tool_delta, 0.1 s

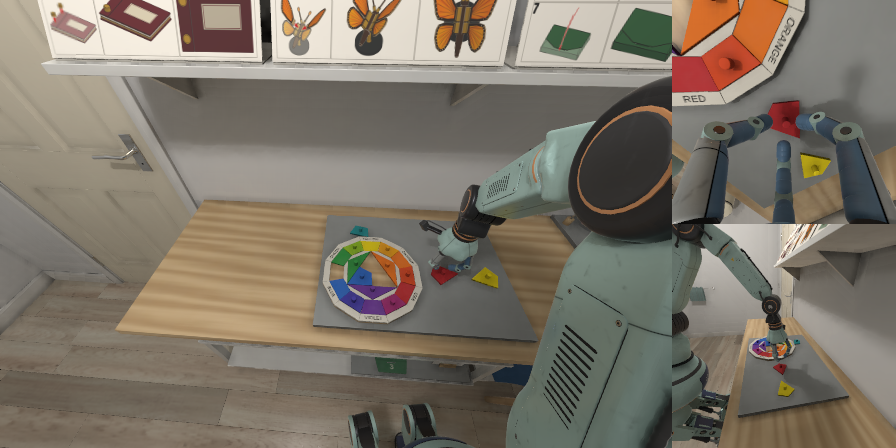R 310 576 396, 2 99 12, 90 -7 44, 32, tips 0 -23 146, 21 12 146, -21 12 146. Base. Camera 660, 0 72 69, 100 0 0

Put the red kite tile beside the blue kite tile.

R494510511507490492501t500500500m500501500
